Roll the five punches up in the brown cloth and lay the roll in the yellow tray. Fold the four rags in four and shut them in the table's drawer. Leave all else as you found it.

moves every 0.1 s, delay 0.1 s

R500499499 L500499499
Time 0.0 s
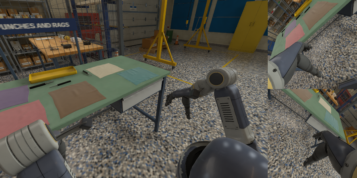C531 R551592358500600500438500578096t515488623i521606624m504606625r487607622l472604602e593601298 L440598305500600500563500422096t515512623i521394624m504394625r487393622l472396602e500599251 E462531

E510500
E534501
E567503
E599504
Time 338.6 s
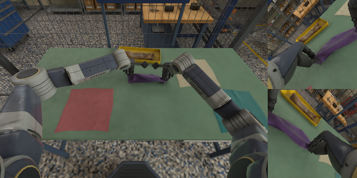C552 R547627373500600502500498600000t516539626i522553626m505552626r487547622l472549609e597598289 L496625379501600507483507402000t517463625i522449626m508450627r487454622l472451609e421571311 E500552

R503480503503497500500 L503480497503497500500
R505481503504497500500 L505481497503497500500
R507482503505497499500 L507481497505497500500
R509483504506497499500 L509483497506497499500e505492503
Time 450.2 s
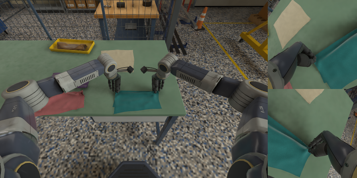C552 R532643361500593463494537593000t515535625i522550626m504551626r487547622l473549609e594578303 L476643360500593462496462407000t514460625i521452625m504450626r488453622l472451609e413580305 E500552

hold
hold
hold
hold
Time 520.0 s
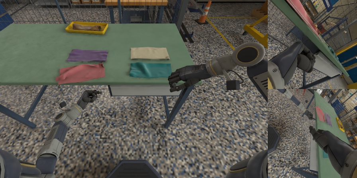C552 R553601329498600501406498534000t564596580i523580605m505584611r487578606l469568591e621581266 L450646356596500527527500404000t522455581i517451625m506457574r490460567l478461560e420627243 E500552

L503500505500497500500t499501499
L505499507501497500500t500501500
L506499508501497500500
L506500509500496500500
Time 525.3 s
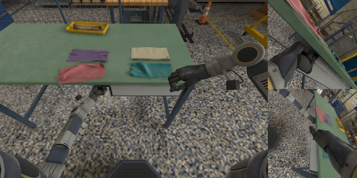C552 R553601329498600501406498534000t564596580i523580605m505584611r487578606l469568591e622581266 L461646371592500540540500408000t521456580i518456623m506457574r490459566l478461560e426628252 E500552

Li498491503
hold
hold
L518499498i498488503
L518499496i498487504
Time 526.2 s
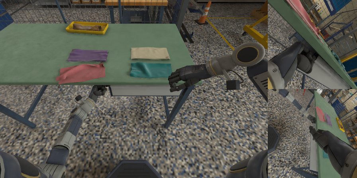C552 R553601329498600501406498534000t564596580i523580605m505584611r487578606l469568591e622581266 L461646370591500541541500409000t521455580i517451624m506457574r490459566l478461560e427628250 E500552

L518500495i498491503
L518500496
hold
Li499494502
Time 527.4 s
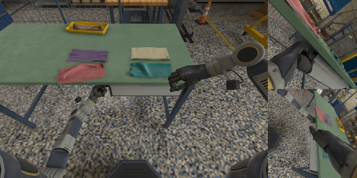C552 R553601329498600501406498534000t564596580i523580605m505584611r487578606l469568591e622581266 L461646367591500541541500409000t521455580i516444627m506457574r490459566l478461560e428629248 E500552

L516501495i500502499
L516501494i500505499
L516501494i500507498
Li501510497
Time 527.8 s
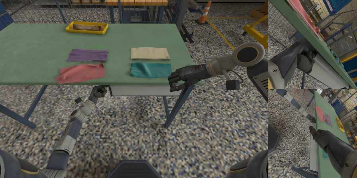C552 R553601329498600501406498534000t564596580i523580605m505584611r487578606l469568591e622581266 L461645366591500541541500409000t521455580i515440628m506457574r490459566l478461560e429629246 E500552

L515502496
Li502513496
Li502517495
Li503519495
Li503519494
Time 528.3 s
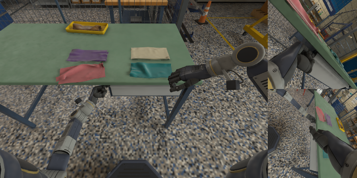C552 R553601329498600501406498534000t564596580i523580605m505584611r487578606l469568591e622581266 L461646366591500541541500409000t521455580i515440627m506457574r490459566l478461560e429629246 E500552

L516501495i503520494
L517500494i503519493
L518500493i503519493
L518500492i503519493
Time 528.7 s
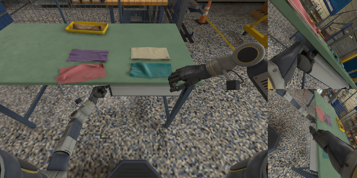C552 R553601329498600501406498534000t564596580i523580605m505584611r487578606l469568591e622581265 L461646365591500542542500409000t521455580i515442627m506457574r490459566l478461560e430629245 E500552

L519500492i504520493
L520500492
L521500492
L522497492
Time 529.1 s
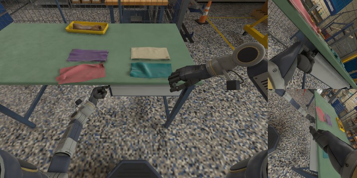C552 R553601328498600501406498534000t564596580i523580605m505584611r487578606l469568591e622581265 L462647364591500543543499409000t521455580i519440628m506457574r490459566l478461560e431630243 E500552

L522496492
L522497492
L522497493i500523492
hold
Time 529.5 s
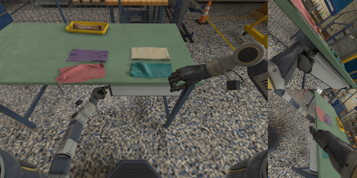C552 R554601328498600501406498534000t564596580i523580605m505584611r487578606l469568591e622581265 L462646364590500543543499410000t521455580i515439628m506457574r490459566l478461560e432630243 E500552

Li501523492
hold
hold
L519500495
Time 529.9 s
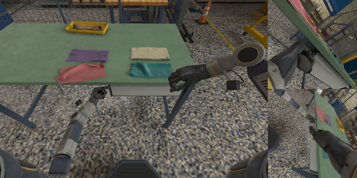C552 R553601329498600501406498534000t564596580i523580605m505584611r487578606l469568591e622581265 L462646364590500543543500410000t521455580i515440628m506457574r490459566l478461560e432630243 E500552

L515500495
L510499496
L505499497i504522493
L501499497
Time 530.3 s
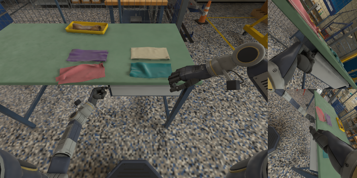C552 R553601329498600501406498534000t564596580i523580605m505584611r487578606l469568591e621581265 L462646363592500539539500408000t521455580i518457622m506457574r490459566l478461560e430630244 E500552

L489499499i500502500
L485499498i499495502
L485500497i499495502e492498499
L487500496e493498499
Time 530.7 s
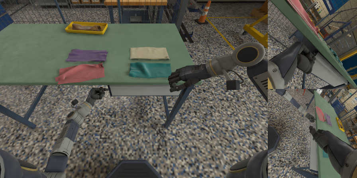C552 R553601329498600501406498534000t564596580i523580605m505584611r487578606l469568591e621581266 L457646363592500539539500408000t521456580i518454624m506457574r490459566l478461560e427629244 E500552

L488499496e495498498
L490499496e496498499
L492500497
L495500498
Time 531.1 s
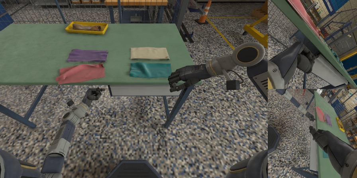C552 R553601329498600501406498534000t564596580i523580605m505584611r487578606l469568591e621581266 L452646361592500539539500408000t521456580i518452624m506457574r490459566l478461560e425628244 E500552

hold
hold
hold
L501499498500496500500
L502499496500491500500
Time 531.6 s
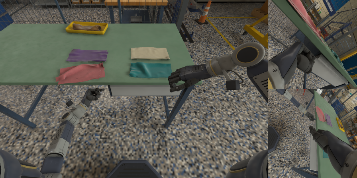C552 R553601329498600501406498534000t564596580i523580605m505584611r487578606l469568591e621581265 L452646361591500541541500409000t521456580i518452624m506457574r490459566l478461560e427629242 E500552

L503499495500487500500
L503498495500486500500
L503497497501486500500e582503501
L503496498501486500500
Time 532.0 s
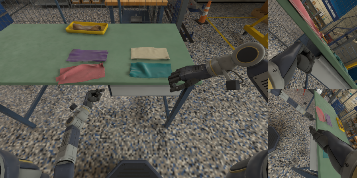C552 R553601329498600501406498534000t564596580i523580605m505584611r487578606l469568591e621581266 L453646361583500556556500417000t521456580i518452625m506457574r490459566l478461560e453632239 E500552

L505499496500486500500e563490506
L505500495500486500500e543488498
L503499495500485500500e535488496
L503499495500485500500e535485498
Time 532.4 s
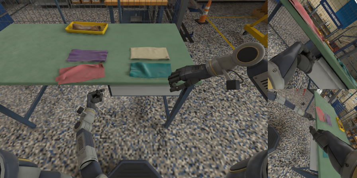C552 R553601329498600501406498534000t564596580i523580605m505584611r487578606l469568591e621581266 L454645360568500573573501432000t521456580i518452625m506457574r490459566l478461560e476626240 E500552

L503500496500486499500e534484503
L503499498500488499500
L501499499500492500500
L500499499
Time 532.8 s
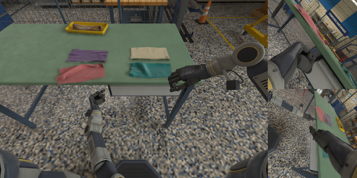C552 R553601329498600501406498534000t564596580i523580605m505584611r487578606l469568591e621581266 L454645359552500585585500448000t521456580i518452625m506457574r490459566l478461560e488620241 E500552

hold
hold
Li500499500m500502500
Li501494502m500501504
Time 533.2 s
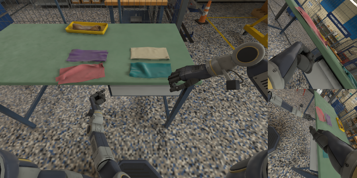C552 R553601329498600501406498534000t564596580i523580605m505584611r487578606l469568591e621581266 L455645359552500586586500448000t521456580i518453624m506458574r490459566l478461560e489620241 E500552

Lm500498507
Li501494502m500498507
Li502494502m500497507
Li503494501m500498506
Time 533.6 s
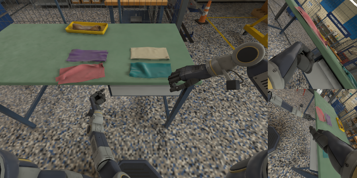C552 R553601329498600501406498534000t564596580i523580605m505584611r487578606l469568591e621581266 L455645359552500586586500448000t521455580i519446627m506456582r490459566l478461560e489620241 E500552

Li502494501m500499505
Li501494501m500500504
Lm500500504
Lm500500504
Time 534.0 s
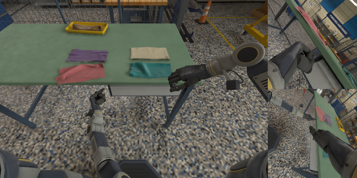C552 R553601329498600501406498534000t564596580i523580605m505584611r487578606l469568591e621581266 L455645359552500586586500448000t521455580i521444627m506455589r490459566l478461560e489620241 E500552

Li501494501m500500504
Lm500501504
Lm500501504
Lt501491506i500494501m500506500
Lt501490506m499497505
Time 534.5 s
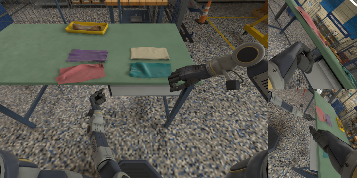C552 R553601329498600501406498534000t564596580i523580605m505584611r487578606l469568591e621581266 L455645359552500586586500448000t522454582i521442628m506457595r490459566l478461560e489620241 E500552

Lt501490506i500494501m499496506
Lt498503512i500494501m500495507
Lt496514515i500494501m500498505
Lt496517516i500494501m500499504
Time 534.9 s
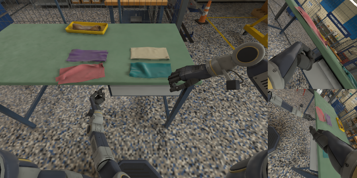C552 R553601329498600501406498534000t564596580i523580605m505584611r487578606l469568591e621581266 L455645359552500586586500448000t520452596i521435629m505453602r490459566l478461560e489620241 E500552

Lt497516513i501494500m500499504
Lt497512511i501494500m500499504
Lt498511509i500499500m500499504
Lt498511508i500504499m500499504
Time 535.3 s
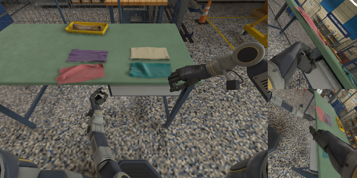C552 R553601329498600501406498534000t564596580i523580605m505584611r487578606l469568591e621581266 L455645359552500586586500448014t516469611i522428629m505452607r490459566l477461560e489620241 E500552

Lt498510507m500498504
Lt498510507m500498504
Lt498511506i499504499m500498504
Lt498512504i499504499m500498504
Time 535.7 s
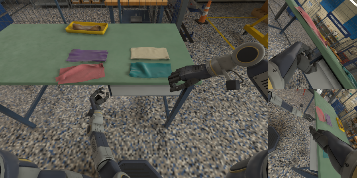C552 R553601329498600501406498534000t564596580i523580605m505584611r487578606l469568591e621581266 L455645359552500586586500448026t514483620i522434628m505450612r490459566l478461560e489620241 E500552

L501500501t498513503i500504499m500498504
L503500504t498511502i500503499m499498503e496502500
L504500506t498507502i500503499m499498503e494504499
L504500506t499505501i500502499m500498503e495503500
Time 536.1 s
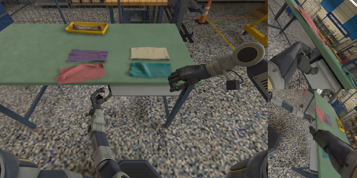C552 R553601329498600501406498534000t564596580i523580605m505584611r487578606l469568591e621581266 L456645362552500585585500448039t511498624i521439626m504447617r490459566l478461560e488621241 E500552

L503500505m500498503
L503500504i500501499m500498503
L502499502m500498503
Lm500498503
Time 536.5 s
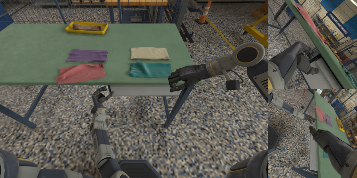C552 R553601329498600501406498534000t564596580i523580605m505584611r487578606l469568591e621581266 L458645363552500586586500448042t511499624i521441625m504444621r490459566l478461560e487621242 E500552

Lm500497503
Lm500497503
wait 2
L500500501
L501500502
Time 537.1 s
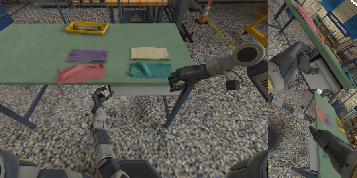C552 R553601329498600501406498534000t564596580i523580605m505584611r487578606l469568591e621581266 L458645364552500586586500448043t511499624i521441625m504441625r490459566l478461560e487621243 E500552

L501500503
L502500504e496503501
L503500504e494504500
L502500504e495503501
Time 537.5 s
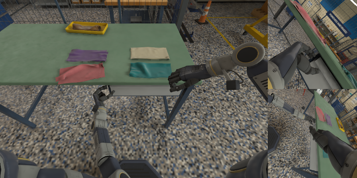C552 R553601329498600501406498534000t564596580i523580605m505584611r487578606l469568591e621581266 L459645366552500586586500448044t511499624i521441625m504441625r490459566l478461560e486622243 E500552

L502499504
L502500504
L503500503
L503500503
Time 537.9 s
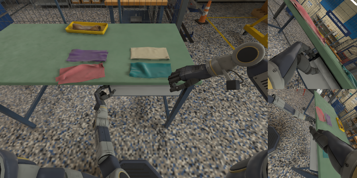C552 R553601329498600501406498534000t564596580i523580605m505584611r487578606l469568591e621581266 L460645368552500586586500448044t511499624i521441625m504441625r490459566l478461560e486622244 E500552

L503499503
L502499502
L502499501i500498501m499498501
Li500496502m499497502
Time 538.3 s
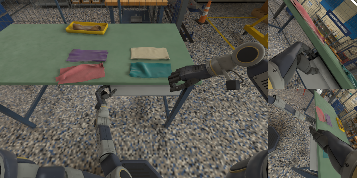C552 R553601329498600501406498534000t564596580i523580605m505584611r487578606l469568591e621581266 L461645369552500586586500448042t511499624i521442625m504442624r490459566l478461560e487621246 E500552

Li500495502m498495503
Li500493502
Li501491502m499493503
L501500501i501490502m501492503
L503500501m502492503
L504500501i501491501m502492503
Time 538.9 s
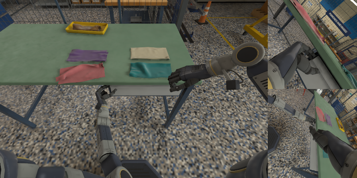C552 R553601329498600501406498534000t564596580i523580605m505584611r487578606l469568591e621581266 L461645368551500586586500449044t511499624i521440626m504440626r490459566l478461560e487621246 E500552

L506499502m502493502
L507499502i500494501m501495501
L508499502i500497501m499497500
L509499502i499501501m498501500
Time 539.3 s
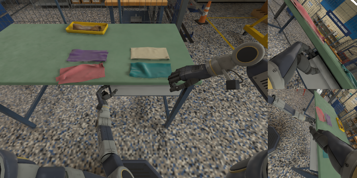C552 R553601329498600501406498534000t564596580i523580605m505584611r487578606l469568591e621581266 L463645368551500586586500449047t511499624i521437626m505437626r490459566l478461560e489620246 E500552

L510499502i499505500m498505500
L512500502i499506500m498507500
L514500502i500506499m498507500
L516501502i501506498m499508499
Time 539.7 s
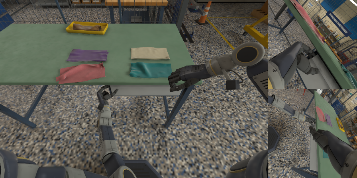C552 R553601329498600501406498534000t564596580i523580605m505584611r487578606l469568591e621581266 L464645368549500587587501451047t511499624i520440627m503436627r490459566l478461560e491619246 E500552

L518501502i501502499m500509498
L519501502i502500499
L519501503i501500499
L519501503i500501499
